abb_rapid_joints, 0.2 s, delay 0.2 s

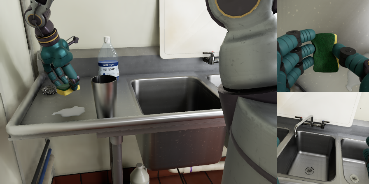R joints 6 33 -15 133 110 69 -93, 674 -52 1250, 63 76 -14, 77 -62 13, 202, tips 0 -119 232, 37 116 235, 0 116 235, -37 116 235. L joints 89 33 -2 90 43 37 -42, 166 954 982, 38 13 -91, -10 -98 -18, 39, tips 0 36 232, 37 -29 234, 0 -32 235, -37 -33 235. Torso joints 237. Camera -501 82 1385, 75 53 -40, 58 -82 0
T_ROB_R: MoveAbsJ [5.5,32.9,-14.9,133.2,109.7,68.8,-93.2], vmax, fine, tool0;
T_ROB_R: g_MoveTo 201.7;
T_ROB_R: Set_thumb [0.0,-119.0,232.1];
T_ROB_R: Set_index [36.8,116.3,234.7];
T_ROB_R: Set_middle [0.0,116.3,234.7];
T_ROB_R: Set_ring [-36.8,116.3,234.7];
T_ROB_L: MoveAbsJ [88.7,33.3,-2.0,89.8,42.7,36.6,-42.3], vmax, fine, tool0;
T_ROB_L: g_MoveTo 39.0;
T_ROB_L: Set_thumb [0.0,35.6,232.4];
T_ROB_L: Set_index [36.8,-28.7,233.8];
T_ROB_L: Set_middle [0.0,-31.8,235.2];
T_ROB_L: Set_ring [-36.8,-32.9,235.3];
Set_torso [237.4];

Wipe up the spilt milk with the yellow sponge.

T_ROB_R: MoveAbsJ [5.4,33.0,-14.8,133.2,109.8,68.7,-93.2], vmax, fine, tool0;
T_ROB_L: MoveAbsJ [93.6,33.3,0.7,95.4,45.4,34.8,-51.1], vmax, fine, tool0;
T_ROB_L: g_MoveTo 23.9;
T_ROB_L: Set_thumb [0.0,31.6,231.1];
T_ROB_L: Set_index [36.9,-28.4,233.9];
T_ROB_L: Set_middle [0.0,-29.1,234.5];
T_ROB_L: Set_ring [-36.9,-29.1,234.0];
